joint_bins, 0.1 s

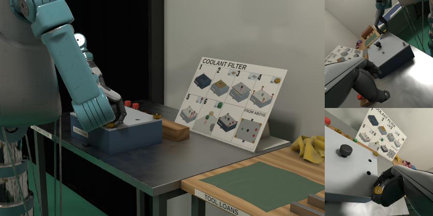R joints 18 23 -65 129 -16 -115 87, 305 -112 108, 0 2 -100, 88 -47 0, 20, tips 13 29 124, 23 61 124, 5 67 125. L joints 42 50 -50 92 90 -65 -57, 439 227 123, 0 0 -100, -16 99 0, 50, tips 15 -14 124, 22 -79 125, 4 -79 125. Torso joints 417. Base. Camera -445 -1349 511, 60 76 -24, 79 -62 0

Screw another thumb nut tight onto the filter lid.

115 114 141 123 108 127 120 13 128 128 128 128 129 129 128 128 128 128 128 128 128 128 128 128 133 128 128 128 128 128 128 128 128 128 128 128 128 128
